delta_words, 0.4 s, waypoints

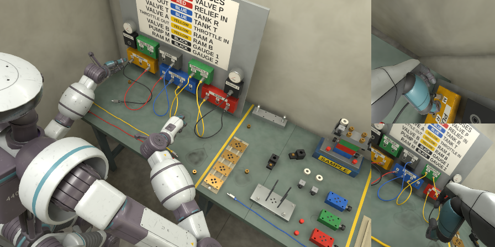R -17 1120 781, 24 90 36, 51 -43 74, 19, tips 24 31 133, 25 86 136, 9 54 93. L -351 1152 1281, 71 13 70, 47 -82 -32, 53, tips 21 -22 153, 33 -95 155, 9 -96 154. Base. Camera 2067, 1 80 59, 100 -2 0

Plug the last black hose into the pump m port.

R away 1 open 1t500499500i499500500m500500500 L right 4 down 5 away 1 tipaway 0 close 14t500493500i500508500m500509500 B501500500
